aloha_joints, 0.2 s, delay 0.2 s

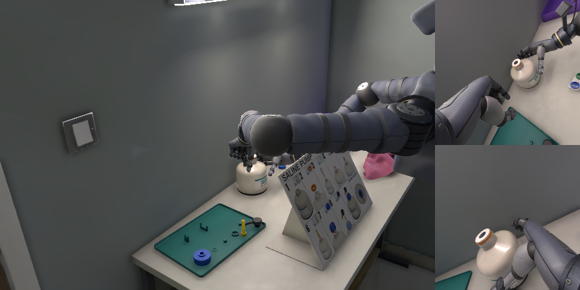R joints 76 15 -122 79 -27 -40 -157, 638 69 86, 30 87 -39, 94 -33 0, 96, tips 15 -30 113, 21 123 113, 4 123 114, -13 124 110, -29 119 91. L joints 103 60 -115 108 77 -40 23, 552 236 186, 0 0 -100, -86 51 0, 13, tips 15 -27 124, 15 -67 126, 6 -43 74, -10 -40 66, -21 -39 60. Torso joints 727. Base. Camera -217 1121 775, 66 -64 -40, -71 -70 -6
[1.798, 1.052, -2.006, 1.883, 1.352, -0.700, 0.408, 0.14, 0.015, -0.027, 0.124, 0.015, -0.067, 0.126, 0.006, -0.043, 0.074, -0.010, -0.040, 0.066, -0.021, -0.039, 0.060, 1.323, 0.269, -2.133, 1.387, -0.474, -0.693, -2.742, 1.00, 0.015, -0.030, 0.113, 0.021, 0.123, 0.113, 0.004, 0.123, 0.114, -0.013, 0.124, 0.110, -0.029, 0.119, 0.091, 0.727, 0.000, 0.000, 0.000]

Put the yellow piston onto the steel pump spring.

[1.754, 1.298, -1.963, 1.868, 1.782, -0.736, -0.390, 0.14, 0.015, -0.027, 0.124, 0.015, -0.067, 0.126, 0.006, -0.043, 0.074, -0.010, -0.040, 0.065, -0.021, -0.039, 0.060, 1.322, 0.269, -2.132, 1.385, -0.474, -0.693, -2.741, 1.00, 0.015, -0.030, 0.113, 0.021, 0.123, 0.113, 0.004, 0.124, 0.114, -0.013, 0.125, 0.110, -0.029, 0.120, 0.089, 0.727, 0.000, 0.000, 0.000]
